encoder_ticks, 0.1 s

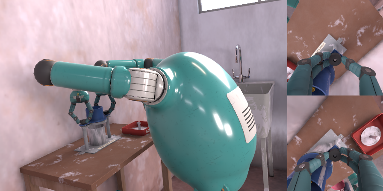R joints 104 49 -67 94 94 -94 -164, 509 -85 155, 0 2 -100, -62 -78 -2, 24, tips 0 -22 145, 12 18 146, -12 18 146. L joints 115 52 -83 95 -78 85 106, 505 92 155, 0 0 -100, 77 63 0, 24, tips 0 23 145, 12 -19 146, -12 -18 146. Torso joints 432. Base. Camera -396 939 454, 53 -83 -17, -85 -52 -10
3231,2607,1283,3117,3113,975,185,24,0,-22,145,12,18,146,-12,18,146,3353,2644,1101,3132,1162,3011,3254,24,0,23,145,12,-19,146,-12,-18,146,432,0,0,2048

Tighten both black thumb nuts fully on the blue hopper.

3231,2608,1283,3119,3113,975,186,6,0,9,130,12,-3,137,-12,-4,137,3354,2644,1101,3133,1163,3011,3256,7,0,-8,129,12,2,136,-12,4,136,431,0,0,2048
